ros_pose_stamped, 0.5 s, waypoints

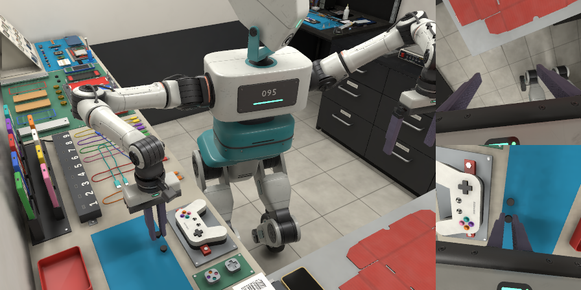R 423 -410 38, 0 0 -100, 22 -98 0, 16. L 429 313 176, 0 0 -100, 0 -100 0, 128. Base. Camera 1082 -444 766, -78 23 -57, 28 96 0
right_pose: {position: {x: 0.4228, y: -0.4101, z: 0.0385}, orientation: {x: 0.994, y: 0.110, z: -0.002, w: 0.002}}
right_gripper: {position: 0.0162}
left_pose: {position: {x: 0.4293, y: 0.3130, z: 0.1756}, orientation: {x: -1.000, y: 0.000, z: 0.000, w: 0.000}}
left_gripper: {position: 0.1280}
base: {forward: 0.0000, left: 0.0000, turn_left: 0.000}

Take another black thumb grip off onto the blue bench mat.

right_pose: {position: {x: 0.4230, y: -0.4103, z: 0.0209}, orientation: {x: 0.994, y: 0.109, z: 0.000, w: 0.001}}
right_gripper: {position: 0.0272}
left_pose: {position: {x: 0.4293, y: 0.3130, z: 0.1755}, orientation: {x: -1.000, y: 0.000, z: 0.000, w: 0.000}}
base: {forward: -0.0001, left: 0.0000, turn_left: 0.000}
